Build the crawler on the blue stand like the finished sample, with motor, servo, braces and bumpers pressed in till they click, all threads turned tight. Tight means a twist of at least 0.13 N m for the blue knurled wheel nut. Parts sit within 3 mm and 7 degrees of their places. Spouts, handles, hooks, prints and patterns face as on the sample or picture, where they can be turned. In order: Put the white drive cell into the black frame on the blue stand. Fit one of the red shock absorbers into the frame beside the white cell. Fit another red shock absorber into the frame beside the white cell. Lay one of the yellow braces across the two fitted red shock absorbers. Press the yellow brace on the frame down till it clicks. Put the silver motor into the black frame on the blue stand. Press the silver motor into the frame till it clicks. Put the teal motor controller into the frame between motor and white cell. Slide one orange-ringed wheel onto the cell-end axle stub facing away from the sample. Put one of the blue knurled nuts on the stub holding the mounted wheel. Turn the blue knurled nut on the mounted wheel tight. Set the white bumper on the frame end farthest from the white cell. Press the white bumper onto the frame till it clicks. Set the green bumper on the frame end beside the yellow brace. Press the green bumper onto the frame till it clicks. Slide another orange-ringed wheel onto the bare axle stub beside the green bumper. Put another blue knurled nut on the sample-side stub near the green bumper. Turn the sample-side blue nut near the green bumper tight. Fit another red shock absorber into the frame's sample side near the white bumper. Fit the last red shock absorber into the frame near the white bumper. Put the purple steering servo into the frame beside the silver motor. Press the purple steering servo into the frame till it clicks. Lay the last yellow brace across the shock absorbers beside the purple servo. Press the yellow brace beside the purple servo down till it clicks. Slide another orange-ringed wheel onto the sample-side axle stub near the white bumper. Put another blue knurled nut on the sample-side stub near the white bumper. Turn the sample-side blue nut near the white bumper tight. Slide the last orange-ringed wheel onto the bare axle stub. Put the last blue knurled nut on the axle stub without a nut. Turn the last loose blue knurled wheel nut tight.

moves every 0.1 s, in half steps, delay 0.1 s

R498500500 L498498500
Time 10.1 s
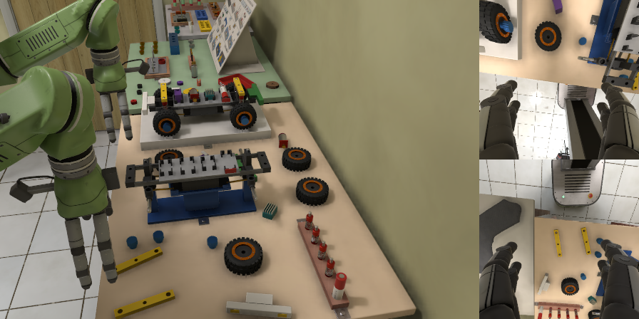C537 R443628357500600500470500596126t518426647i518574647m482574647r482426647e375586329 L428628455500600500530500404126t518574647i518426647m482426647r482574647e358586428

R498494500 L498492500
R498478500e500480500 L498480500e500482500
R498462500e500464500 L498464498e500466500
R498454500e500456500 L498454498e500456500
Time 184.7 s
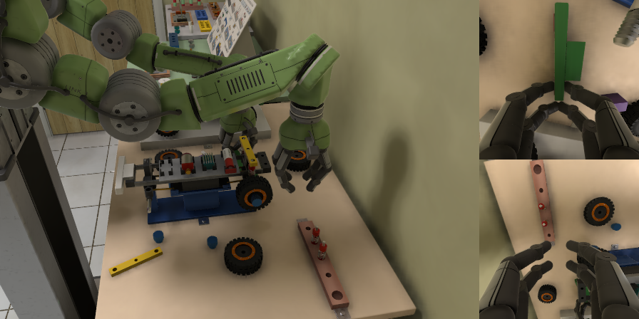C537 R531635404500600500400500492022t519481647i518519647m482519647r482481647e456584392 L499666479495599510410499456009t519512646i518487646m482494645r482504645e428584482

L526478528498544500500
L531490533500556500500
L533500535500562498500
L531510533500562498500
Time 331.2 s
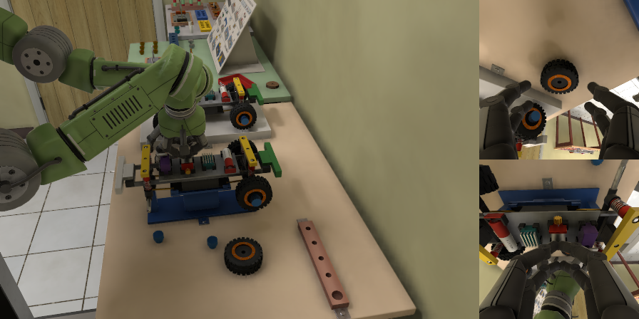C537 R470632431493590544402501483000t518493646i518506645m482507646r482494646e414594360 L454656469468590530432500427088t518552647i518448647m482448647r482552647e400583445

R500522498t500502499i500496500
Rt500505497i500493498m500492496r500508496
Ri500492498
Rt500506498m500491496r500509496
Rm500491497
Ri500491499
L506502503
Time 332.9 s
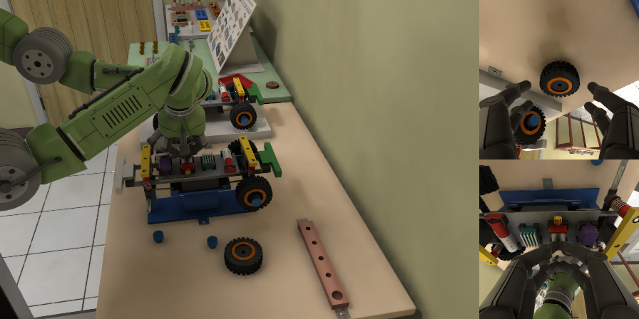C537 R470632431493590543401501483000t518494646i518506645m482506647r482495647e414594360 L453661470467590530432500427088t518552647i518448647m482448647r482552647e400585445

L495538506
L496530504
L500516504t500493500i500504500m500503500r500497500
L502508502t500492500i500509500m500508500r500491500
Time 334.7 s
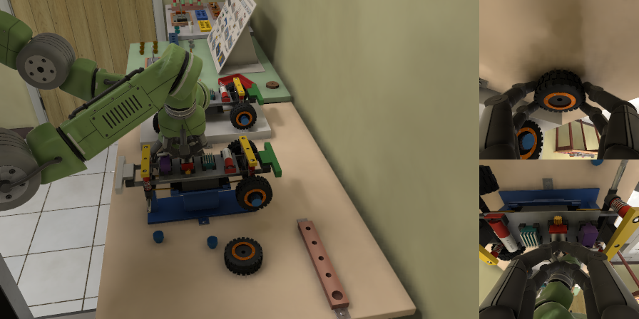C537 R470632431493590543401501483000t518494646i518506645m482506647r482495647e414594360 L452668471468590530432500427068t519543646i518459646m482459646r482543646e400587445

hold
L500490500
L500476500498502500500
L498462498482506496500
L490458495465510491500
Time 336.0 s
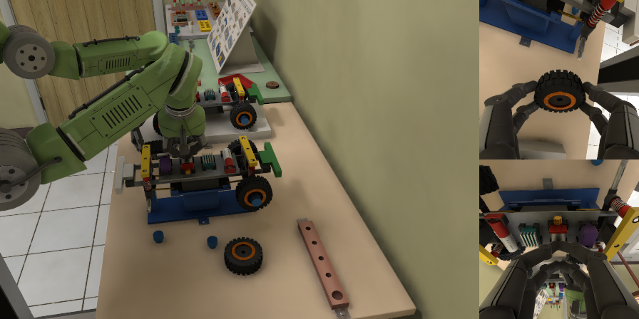C537 R470632431493590543401501483000t518494646i518506645m482506647r482495647e414594360 L445654465503580440407481469067t519543646i518459646m482459646r482543646e389584454

L492494479441512459500
L496496476453508466500
L500498476470504479500
L502500482487502491500
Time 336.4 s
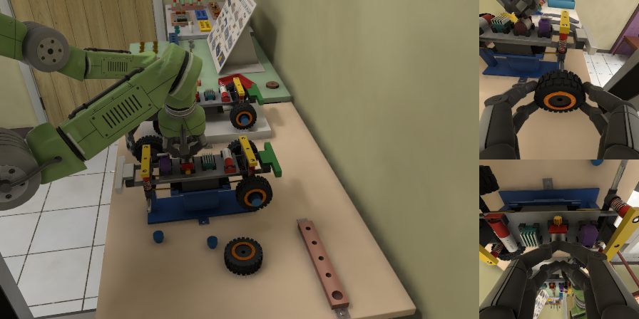C537 R470632431493590543401501483000t518494646i518506645m482506647r482495647e414594360 L443652459516547413402499482067t519543646i518459646m482459646r482543646e392585461

L503500488
hold
hold
L502502500498500500500
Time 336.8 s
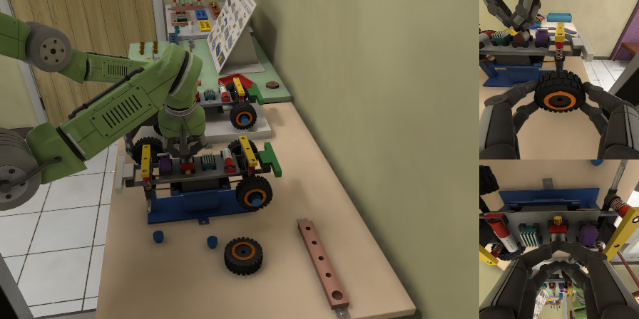C537 R470632431493590543401501483000t518494646i518506645m482506647r482495647e414594360 L443651457516544412402501482067t519543646i518459646m482459646r482543646e392585461

hold
hold
hold
L504500498
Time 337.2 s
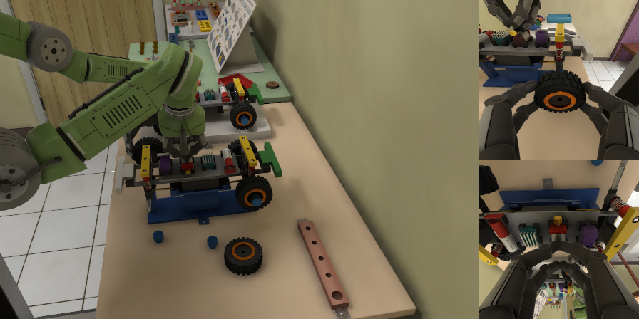C537 R470632431493590543401501483000t518494646i518506645m482506647r482495647e414594360 L443651457516543411402501482067t519543646i518459646m482459646r482543646e392585461

L505500494498502500500
L507502491494502499500
L507502489494502499500
L505502490
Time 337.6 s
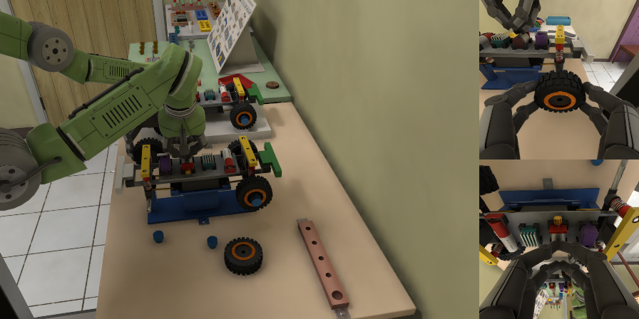C537 R470632431493590543401501483000t518494646i518506645m482506647r482495647e414594360 L444651455515541410401501484067t519543646i518459646m482459646r482543646e393585462

L505500492
L505500494
L505500494
hold
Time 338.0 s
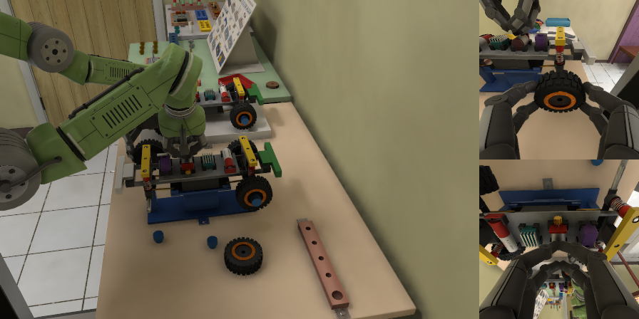C537 R470632431493590543401501483000t518494646i518506645m482506647r482495647e414594360 L444651454515541410401501484067t519543646i518459646m482459646r482543646e393585461

hold
hold
L503502494
L503502490
L506500482
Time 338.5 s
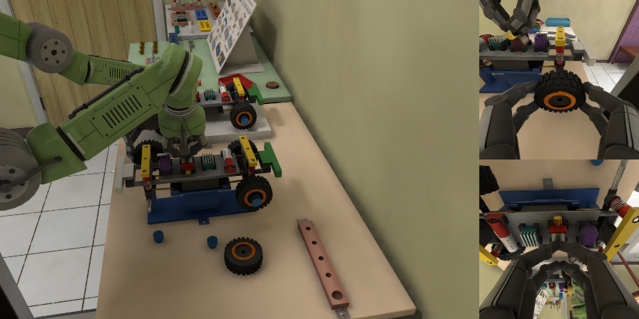C537 R470632431493590543401501483000t518494646i518506645m482506647r482495647e414594360 L444651453515541410401501484067t519543646i518459646m482459646r482543646e392585460

L506500474
L507500470498500500500
L509500471
L506500480
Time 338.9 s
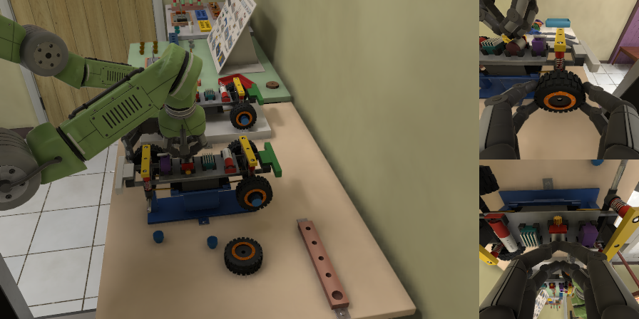C537 R470632431493590543401501483000t518494646i518506645m482506647r482495647e414594360 L445651447515540410401501484067t519543646i518459646m482459646r482543646e391586457

L503500488t500484498i500526495m500525496r500471495
L503500494t500495499i500509499m500509499r500490499
L503502494t500501500i500499500m500499500r500501500
Lt500501500i500499500m500499500r500501500
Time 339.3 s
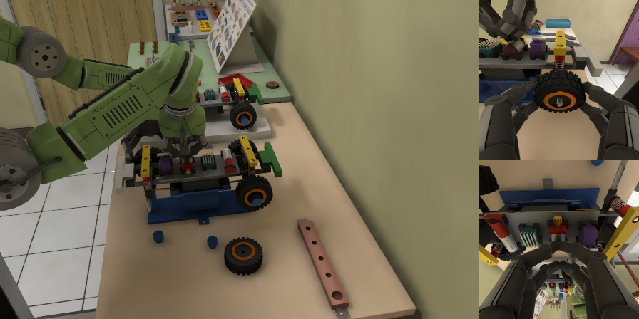C537 R470632431493590543401501483000t518494646i518506645m482506647r482495647e414594360 L446651445515540410401501484071t519545646i518458646m482457646r482544646e390586456

L502500498t500502500i500499500m500499500r500501500
Lt500502500i500498500m500499500r500502500
Lt500505500i500493500m500494500r500505500
Lt500505500i500492500m500492500r500507500
Lt500503500i500494500r500504500
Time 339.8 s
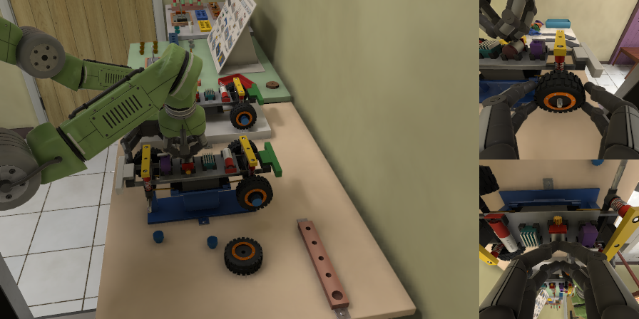C537 R470632431493590543401501483000t518494646i518506645m482506647r482495647e414594360 L446651445515540410401501484078t519548646i518454646m482454646r482548646e390586456

Lm500497500
hold
hold
hold
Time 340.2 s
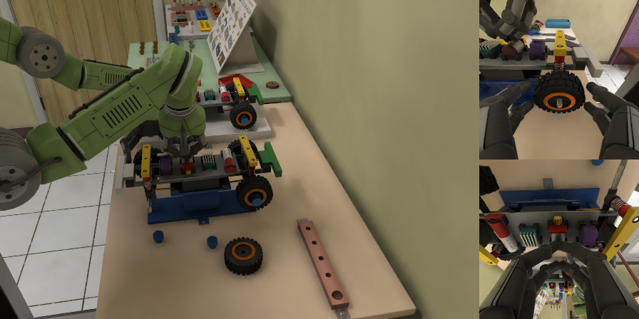C537 R470632431493590543401501483000t518494646i518506645m482506647r482495647e414594360 L446651445515540410401501484084t519550646i518450646m482449646r482551646e390586456

hold
R498510498 L501496512
R498496498t500503498i500495499m500494497r500506497 L498486524t500496500i500504500m500503500r500497500
R500488498t500496499i500504500m500502499r500497499 L495468540t500490500i500509500m500509500r500491500
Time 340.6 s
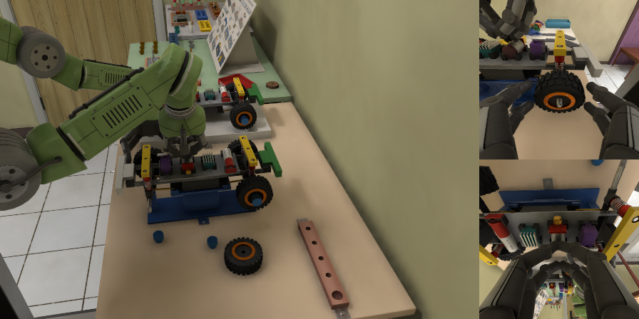C537 R470632431493590543402501483000t518494647i518505646m482506647r482495647e414593360 L445651447515540410401501483084t519550646i518450646m482449646r482551646e391585457

R500480496t500491500i500510501m500509500r500490500e506508503 L492448545t500487500i500513500m500513500r500488500e505470516
R505472484i500510501m500509500r500490500e510508501 L491420539t500491500i500513500m500513500r500488500e501454512
R517468467i500508501 L492402521t500494500i500512500m500512500r500488500
R542474437 L508402495t500492500i500512500m500512500r500488500
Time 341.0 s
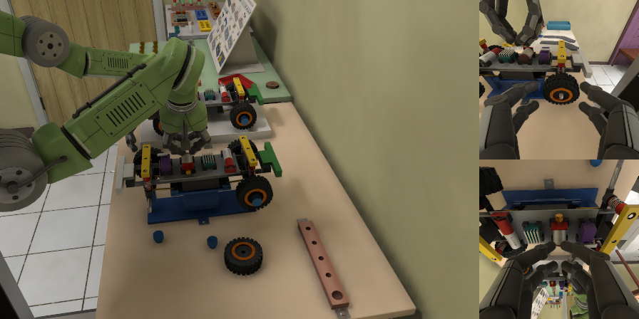C537 R472627429493590543401500483012t518485647i518513647m482514646r482487646e416594360 L445637456516540410401501483059t519538646i518462646m482462646r482539646e390575459

R562490407t500499500 L529416470t500489500i500512500m500512500r500488500e494470479
R580504389e519494488 L555438445500502502500t500488500i500510500m500510500r500489500e496508472
R587514381e542490476 L575460424504500504500t500495500i500504500m500505500r500495500e501514484
R587520381 L580480409513498511500t500495500i500503500m500504500r500496500
